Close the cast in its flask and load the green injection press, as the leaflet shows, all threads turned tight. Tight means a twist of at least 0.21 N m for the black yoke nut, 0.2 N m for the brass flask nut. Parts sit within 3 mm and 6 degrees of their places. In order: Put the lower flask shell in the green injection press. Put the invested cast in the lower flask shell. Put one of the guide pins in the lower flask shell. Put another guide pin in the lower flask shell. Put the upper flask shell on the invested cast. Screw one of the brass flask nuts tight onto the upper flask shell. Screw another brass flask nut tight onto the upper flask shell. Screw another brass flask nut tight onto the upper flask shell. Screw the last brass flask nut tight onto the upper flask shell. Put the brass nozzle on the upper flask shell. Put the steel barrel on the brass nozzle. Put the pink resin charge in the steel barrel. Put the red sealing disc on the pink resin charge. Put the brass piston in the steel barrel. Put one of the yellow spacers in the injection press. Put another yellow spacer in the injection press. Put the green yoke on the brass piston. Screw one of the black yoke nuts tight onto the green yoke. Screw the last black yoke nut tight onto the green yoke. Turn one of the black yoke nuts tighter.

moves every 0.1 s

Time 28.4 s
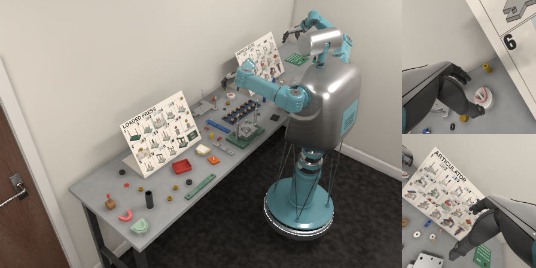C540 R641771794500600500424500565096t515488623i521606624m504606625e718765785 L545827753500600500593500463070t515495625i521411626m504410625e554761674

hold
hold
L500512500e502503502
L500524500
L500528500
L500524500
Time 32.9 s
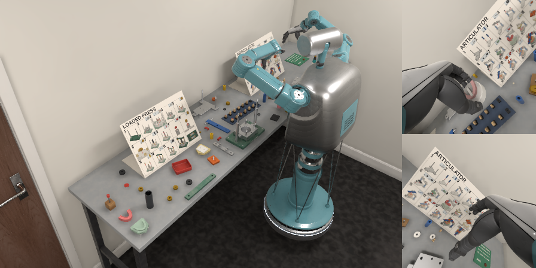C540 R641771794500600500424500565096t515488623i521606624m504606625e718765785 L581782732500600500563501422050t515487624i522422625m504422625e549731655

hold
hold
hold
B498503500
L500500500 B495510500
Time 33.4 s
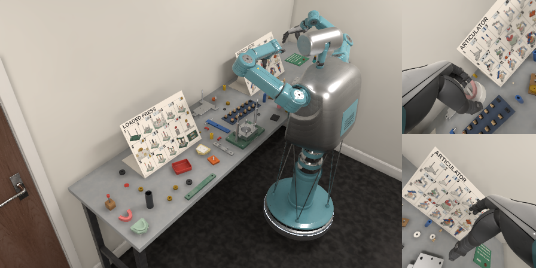C540 R641771794500600500424500565096t515488623i521606624m504606625e718765784 L581782731500600500563500422050t515487624i522422625m504422625e549730655

B491520500
B486530500
B481539500
B477547500
B475552500
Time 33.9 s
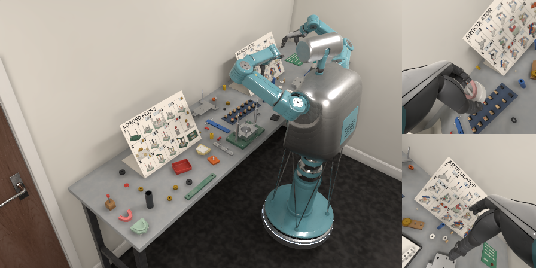C540 R636771775500600500424500565096t515488623i521606624m504606625e713765765 L576782713500600500563500422050t515487624i522422625m504422625e544730636

B473556500
B472558500
B472558500
B473556500
B475553500
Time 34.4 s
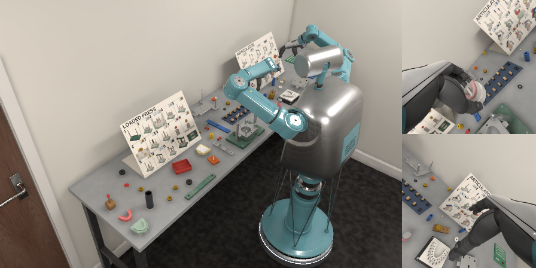C540 R626771741500600500424500565096t515488623i521606624m504606625e704765732 L567782678500600500563500422050t515487624i522422625m504422625e535730602

B477547500
B481540500
B485531500
B490521500
B495511500
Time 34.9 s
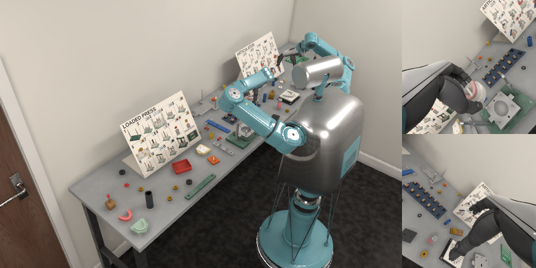C540 R620771719500600500424500565096t515488623i521606624m504606625e698765710 L560782656500600501563500422050t515487624i522422625m504422625e529730581

hold
hold
hold
Lt502481497i498513498m501508499
hold
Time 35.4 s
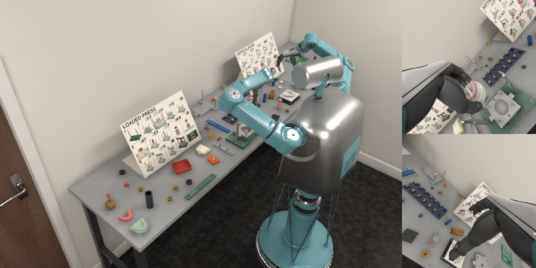C540 R620771719500600500424500565096t515488623i521606624m504606625e697765709 L560782656500600500563500422050t516487624i521422625m504422625e529730580

hold
hold
L500508500
L500519499
L499533499500501500500
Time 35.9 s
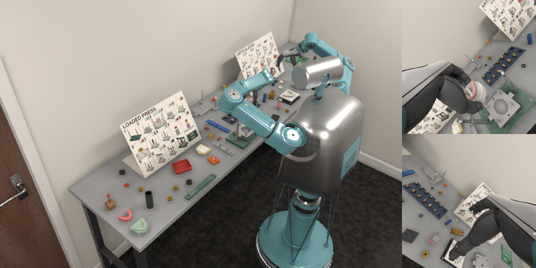C540 R620771719500600500424500565096t515488623i521606624m504606625e697765709 L560785656500600500563500422050t516487625i520422625m504423626e528732581

L499543499
L499549499500501500500e493524506
L500552499e495525507
L499552500500501500500e496527508
L500550499500502500500t500480497e497530508
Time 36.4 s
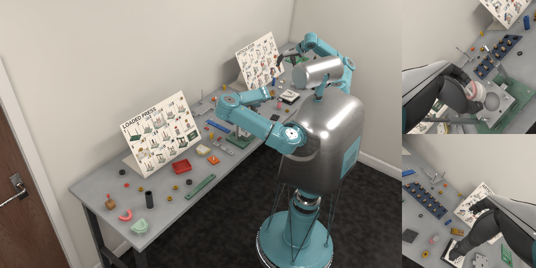C540 R620771719500600500424500565096t515488623i521606624m504606625e698764709 L560811656500600500561500421050t516487625i520422625m504423626e525745584

L500543499e498526506
L500532500
L500521500
L500513500
L499506500
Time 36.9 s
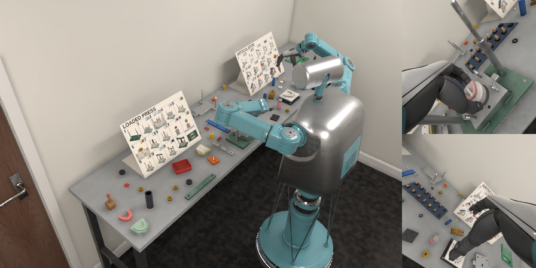C540 R620771719500600500424500565096t515488623i521606624m504606625e698765709 L560826656500600500560500420050t516487625i520422625m504423626e525755587

hold
hold
L500499500
Lt499480497i500513498
hold
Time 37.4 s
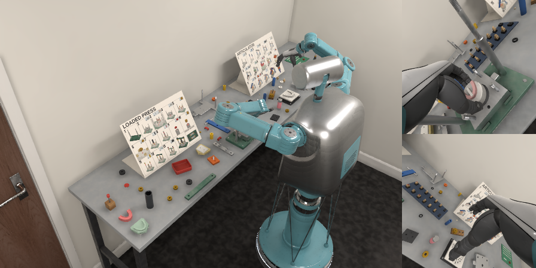C540 R620771719500600500424500565096t515488623i521606624m504606625e697765709 L560827656500600500560500420050t515487625i520422625m504423626e525755587

hold
L500499501
hold
hold
hold
L501501500499499501500
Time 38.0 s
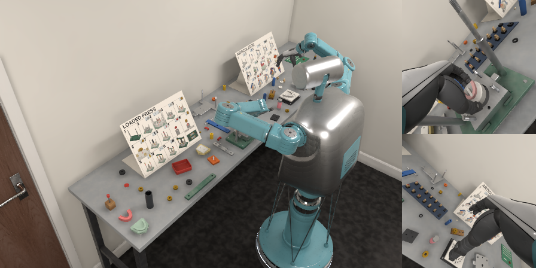C540 R620771719500600500424500565096t515488623i521606624m504606625e697765709 L560827656500600500560500420050t515487624i521422625m504423626e525755587

L502502501498497503500
L502503502498497503500
L502504501
L500505500
L500505500
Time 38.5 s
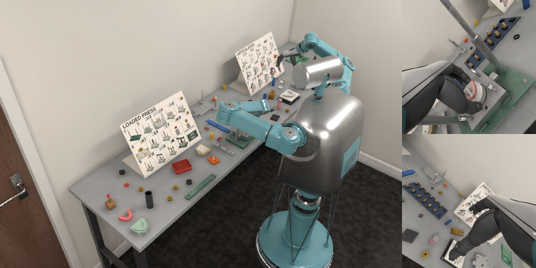C540 R620771719500600500424500565096t515488623i521606624m504606625e697765709 L560829656497600498563500422050t515487624i521422625m504423626e527756590

L500504500
L500504500
L500503500
Lt502480497
hold
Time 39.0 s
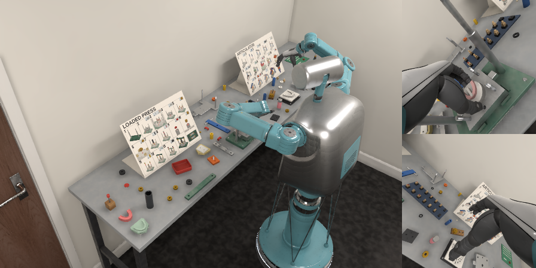C540 R620771719500600500424500565096t515488623i521606624m504606625e697765709 L560830656497600498563500422050t515487625i521422625m504423626e527757590

hold
Rm500499500
Ri498500500m500485500
Ri496500500m500453485
Ri495500500m501445465
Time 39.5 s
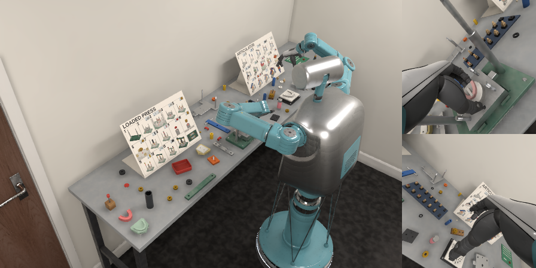C540 R620771719500600500424500565086t515488623i518605624m504572618e697765709 L560830656497600498563500422050t516487625i521422625m504423626e527757590

Rm502459453
Ri498500500m502483465
hold
Rm501499494
hold
L500500500t500490499i500506499m500504499
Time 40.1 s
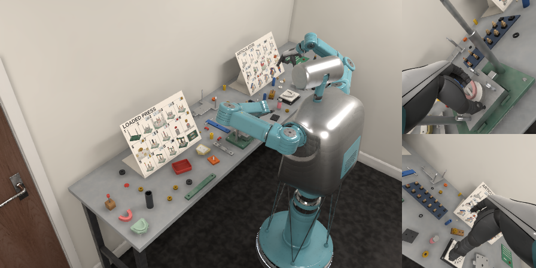C540 R620771719500600500424500565072t515488623i516605624m507544574e697765709 L560830656497600498563500422050t516487625i521422625m504423626e527757590

Lt499500500i500501500m500501500
Lt500501500i500499500m500499500
Lt500501500i500498500m500498500
Lt500501500i500497500m500497500
Lt500502500i500497500m500497500
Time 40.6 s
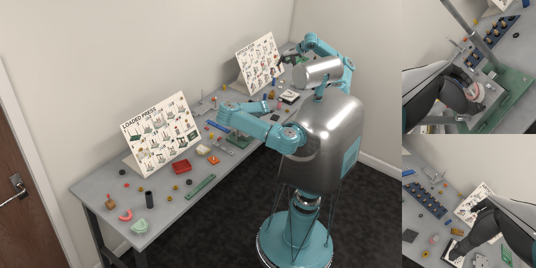C540 R620771719500600500424500565072t515488623i516606624m507544574e697765709 L560830656497600498563500422054t515489625i521419625m504420626e527757590

Lt500504500i500495500m500493500
Lt500503500
hold
Lm500499499
R500504503t500505501i500495501 L500495500
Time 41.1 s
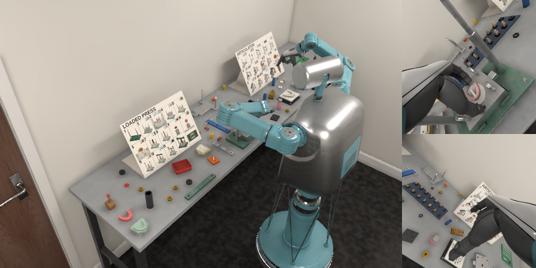C540 R620771719500600500424500565072t515488623i516606624m507544574e697765709 L560830656497600498563500422063t515492625i521415625m504414626e527757590

R499510510500499500500t500511501i500489501 L500486500e500489499
R499520520501498501500t500512501i500488501 L497474496500499500500e497481493
R498530530501497501500t500513500i500487500 L491462489500498500500e493475483
R498535536501496501500t500512500i500487500 L484456481500497499500e489471471
R498537538501495501500t500513500i500487500 L478459473500497499500
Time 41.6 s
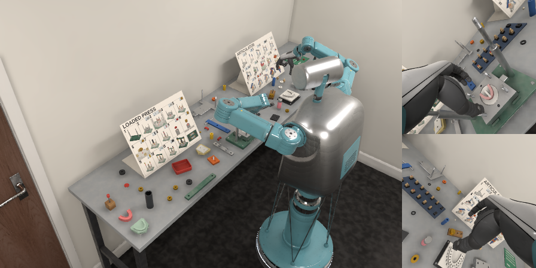C540 R619783731499600501422499562045t515505624i516587625m507544574e703766707 L557815652497600498564500424064t515493625i521415625m504414625e524747583

R498538539501495502500t500513500i500487500 L473464468500497500500
R497539540501496502500t500512500i500488500 L471468465500498500500
R497539540502496501500t500510500i500488500 L469471464500497499500
R497540539502496501500t500509500i500489500 L469473463500497499500e493490443
R497541537502496502500t500509500i500496500 L468475462500497500500e496494441
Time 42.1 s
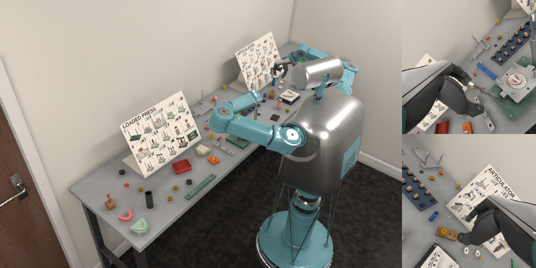C540 R617803751497600502417496555019t515522624i516568625m507544574e702771706 L542799634499600499568500427064t515493625i521415625m504414625e518740556

R498542535501496502500t500509500i500495500 L468477461500498500500e500499440
R498542529501496501500t500503499i500495499 L467478461500497500500
R498541522501496501500t501514496i502482495m500500498 L467478461500497500500
R498535513t500501500i500499500m499500500 L467478460499497499500
R499524506501499501500t501510497i501493497m500500499 L467478460499497499500
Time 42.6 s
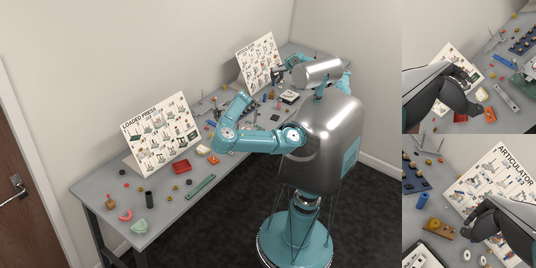C540 R616824765494600502414494550000t516535623i517554623m506544573e696780708 L525787613499600500572500430064t515493625i521415625m504414625e520743525

R499513501t499495502i498508503m500500501 L467478460500497500500
R500505500t500501500i500499500 L468479460500497500500
Rt500508498i501492498m500500498 L469479463
R500500500t500497501i500504501m500500501 L472480467500498500500
L477483473500498500500
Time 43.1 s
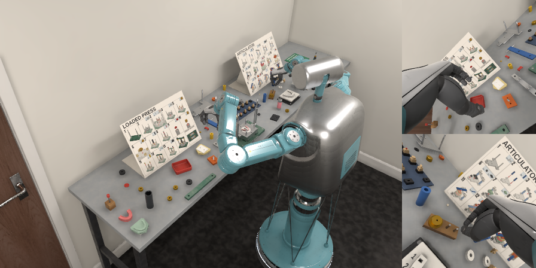C540 R616828765494600503413493549000t516538622i517553623m507544573e696782707 L509775593500600500575500433064t515493625i521415625m504414625e528750506

Ri499509502 L484487481500498500500
L491492489
hold
hold
hold
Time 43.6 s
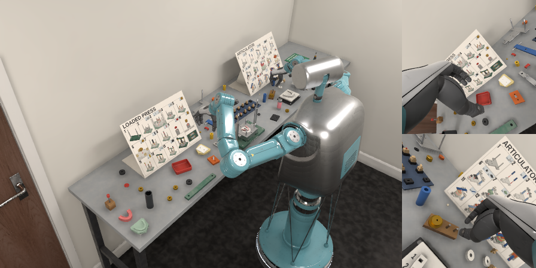C540 R616828765494600503413493550007t515531624i516562625m507544575e696782707 L504771587500600501576500435064t515493625i521415625m504414625e530752504

R498509500 L500500500
R497518500500500499500
R497521500
R499517500
R500513500
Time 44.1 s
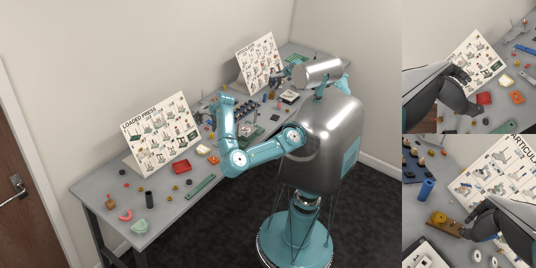C540 R615835765495600503413494550007t515531624i516562625m507544575e694785707 L504771587500600500576500435064t515493625i521415625m504414625e530752504

R500508500
R500504500
hold
hold
Rt500505500i500496500
hold
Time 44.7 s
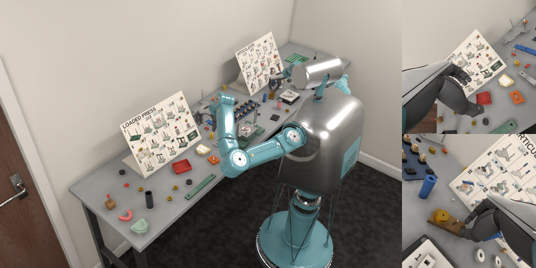C540 R615837765494600503413494550006t515532624i516562625m507544575e694785707 L504771587500600500576500435064t515493625i521415625m504414625e530752504

Rt500505500i500496500
Rt500505500i501495500
Rt500505500
Rt499505500i500495500
Rt500502499i500498499
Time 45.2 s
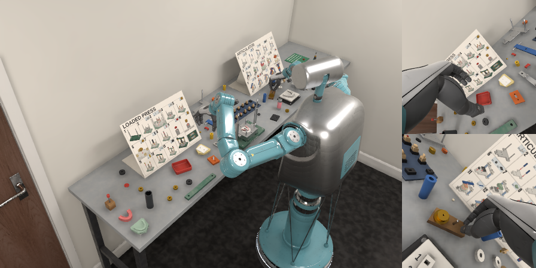C540 R615837765494600503413494550000t515538625i516556626m507544575e694785707 L504771587500600500576500435064t515493625i521415625m504414625e530752504

Rt501505497i501494497m500500498
Rt501507497i501492497m500500497
Rm500500497
Rm500500497
Rm500500497
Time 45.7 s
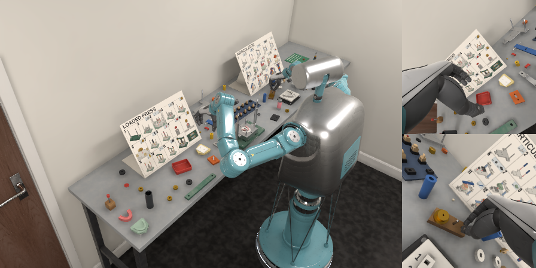C540 R615837765495600503413494550000t515538624i516555625m507544571e694785707 L504771587500600500576500435064t515493625i521415625m504414625e530752504

Rt501508498m500500497
hold
Rm500500497
hold
R500496500
R500489500m500500497
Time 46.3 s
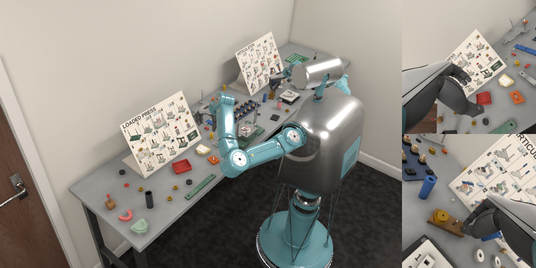C540 R615836765495600503413494550000t515539624i516555625m507544566e694785707 L504771587500600500576500435064t515493625i521415625m504414625e530752504

R499476499
R498465496
R493457489m500501498
R488454480500501500500
R482457471
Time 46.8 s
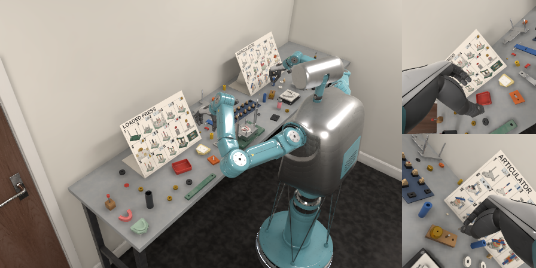C540 R612816759495600504414493550000t515539624i516555625m507545563e695779708 L504771587500600500576500435064t515493625i521415625m504414625e530752504

R479461466
R477467462e494492504
R476471460500501500500
R474474458
R473477457
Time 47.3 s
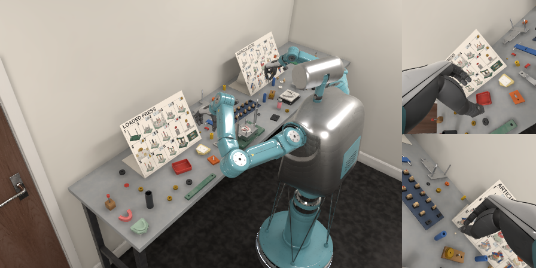C540 R599800738495600504414493551000t515539624i516555625m507545563e691777710 L504771587500600500576500435064t515493625i521415625m504414625e530752504

R472480456
R472482455
R472485454499501500500
R472487454
R471490453
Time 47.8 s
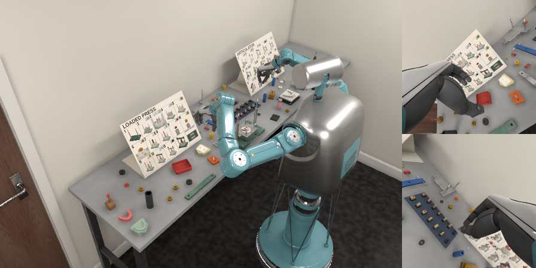C540 R585792714495600504415494552000t515539624i516555625m507545563e674778713 L504771587500600500576500435064t515493625i521415625m504414625e530752504

R471492453500500500500
R471495452e455499498
R471498452e454498495
R471502453500501500500
R471506453
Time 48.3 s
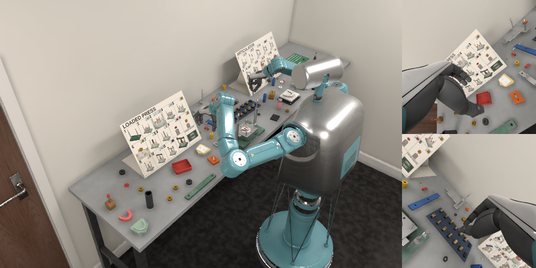C540 R569791689495600504416493553000t515539624i516555625m507545563e649778710 L504771587500600500576500435064t515493625i521415625m504414625e529752504

R471511453e458498485
R472516454500500501500e463495485
R475523458500501501500e467502483
R477531462
R481540470
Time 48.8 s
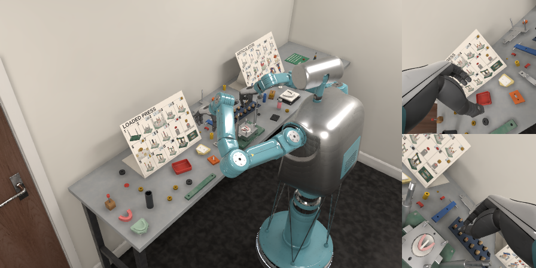C540 R556802667495600504416493554000t515539624i516555625m507545563e630780701 L504772587500600500576500435064t515493625i521415625m504414625e530752504

R486546478
R493544487
R497537494500501500500
R499525498
R500515499e503505500
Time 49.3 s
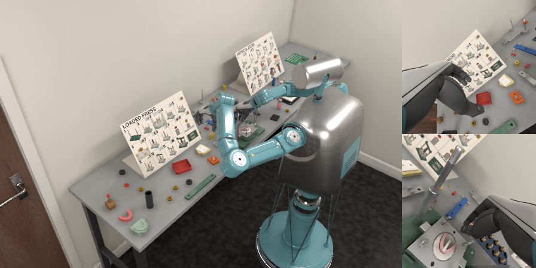C540 R553821662495600504417493555000t515539624i516555625m507545563e628791696 L504771587500600500576500435064t515493625i521415625m504414625e530752504

R500507500
R500502501
hold
hold
R500502500
R500505500
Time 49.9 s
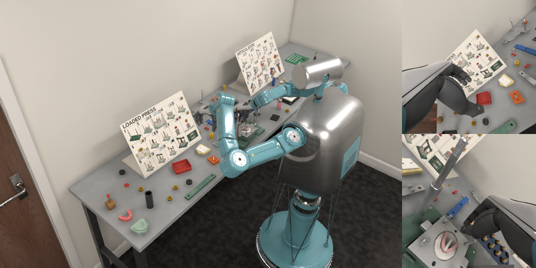C540 R553823662495600504417493555000t515539624i516555625m507545563e629791696 L504771587500600500576500435064t515493625i521415625m504414625e530752504

R501507500
R501506500
hold
R500501500
hold
hold
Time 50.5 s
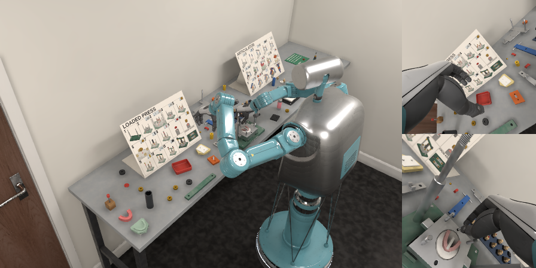C540 R553825662495600504417493555000t515539624i516555625m507545563e629792696 L504771587500600500576500435064t515493625i521415625m504414625e530752504

R500501499
hold
R500502499500500501500
hold
R500502500
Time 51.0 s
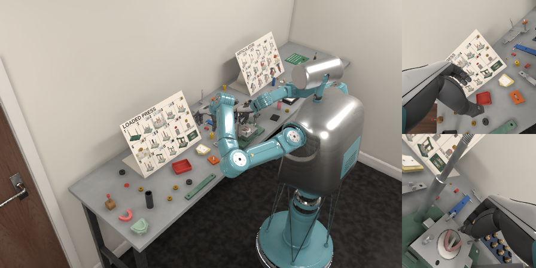C540 R553826662494600504417492555000t515539624i516555625m507545563e629793696 L504771587500600500576500435064t515493625i521415625m504414625e530752504

hold
R499502500
hold
R500501500
R500501500
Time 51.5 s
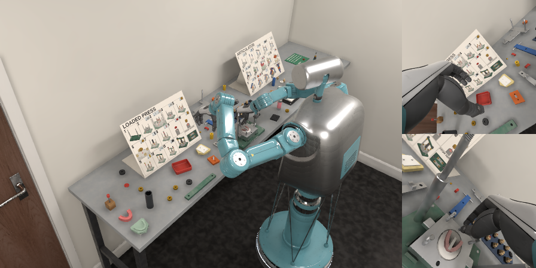C540 R553826662494600504417493555000t515539624i516555625m507545563e630793696 L504771587500600500576500435064t515493625i521415625m504414625e530752504

R500503500
R500505500
R500505500
R500505500
R500506500
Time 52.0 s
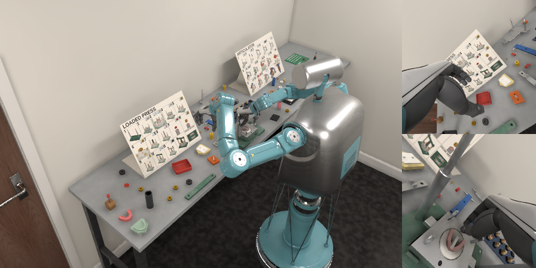C540 R553829662494600504417493555000t515539624i516555625m507545563e630794695 L504771587500600500576500435064t515493625i521415625m504414625e530752504

R500506500
R500505500
hold
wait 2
Rt501503499i501496499
Rt501500500i500499500
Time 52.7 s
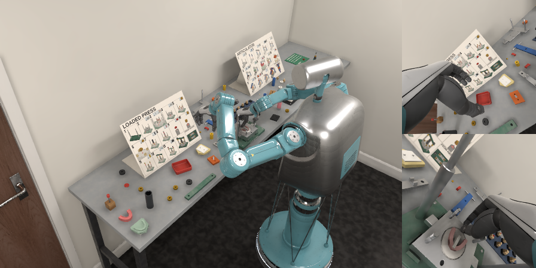C540 R553830662494600504417493555000t515539624i516555626m507545563e630795695 L504771587500600500576500435064t515493625i521415625m504414625e530752504

Rt500499500i500501500
Rt500499500i500502500
Rt500498500i500502500
Rt500497500i500503500
Rt500496500i499504500m500498503
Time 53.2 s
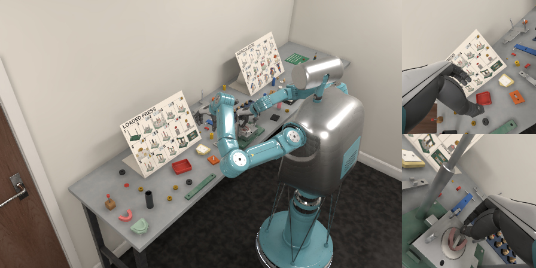C540 R553830662494600504417493555001t515536625i516558626m507545563e630795695 L504771587500600500576500435064t515493625i521415625m504414625e530752504

Rm500499504
Rm500499507
Rt500498500
R501495500m500500503
R501486500t500499500m500500502
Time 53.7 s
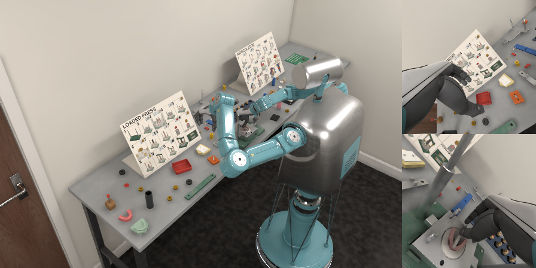C540 R553830662494600504417493555005t515532624i515561626m507544570e630795695 L504771587500600500576500435064t515493625i521415625m504414625e530752504

R501472501500499500500t500499500i500501500m499500502
R501457503500498500500e493476507
R504448507500497500500m500500502
R507446512500497500500m500500502
R512450519500497499500m500500502
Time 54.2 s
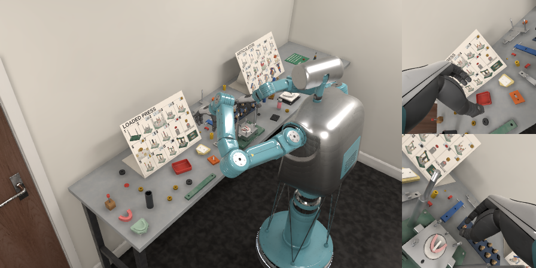C540 R555808664493600504415492552006t515532624i515562626m506544573e629784699 L504771587500600500576500435064t515493625i521415625m504414625e530752504

R516455527500497499500
R520462534500497500500
R524470539500497500500
R526478543500497500500e541487520
R527485545500497499500
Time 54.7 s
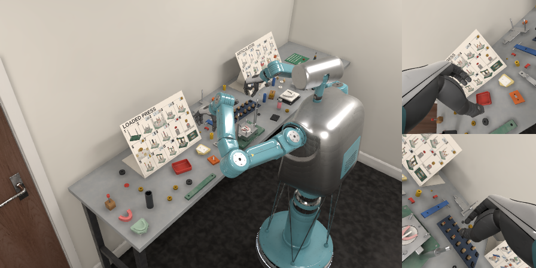C540 R566789683493600504412493547006t515532624i515562626m506544574e643775709 L504772587500600501576500435064t515493625i521415625m504414625e530752504

R529491547500497499500
R529497548500497500500
R529503548500497500500
R529507548500497500500
R529511547500497500500
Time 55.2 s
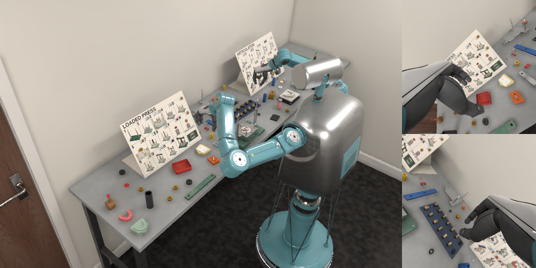C540 R581788708494600503409493541006t515532624i515562626m506544574e669775714 L504771587500600501576500435064t515493625i521415625m504414625e530752504

R528513546500497500500
R528516546500497500500
R527518545500497500500
R527521544500497499500
R527523544500497499500
